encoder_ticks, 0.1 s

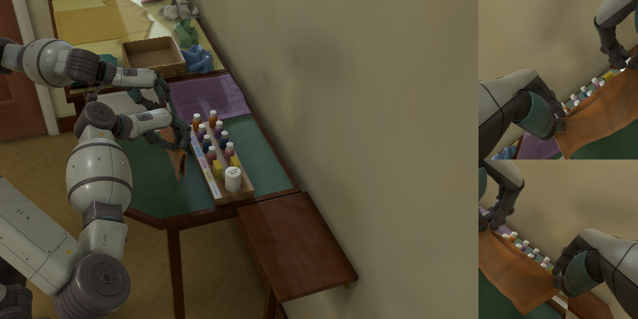R joints 66 41 -74 133 -7 -84 71, 603 -30 156, 44 0 -90, 89 15 44, 4, tips 21 53 151, 30 72 154, 6 81 153. L joints 34 46 -36 136 -1 -69 49, 607 156 154, 44 0 -90, -89 14 -43, 0, tips 22 -45 153, 30 -65 155, 6 -65 154. Torso joints 489. Base. Camera 379 -1128 1134, 26 68 -68, 94 -33 3
2799,2516,1203,3564,1970,1087,2860,4,21,53,151,30,72,154,6,81,153,2440,2567,1643,3596,2034,1266,2606,0,22,-45,153,30,-65,155,6,-65,154,489,0,0,2048

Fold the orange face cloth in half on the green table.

2792,2521,1193,3560,1916,1104,2873,0,23,63,147,29,62,151,6,81,153,2425,2564,1641,3590,1980,1300,2618,0,24,-64,147,29,-53,150,6,-60,152,489,0,0,2048
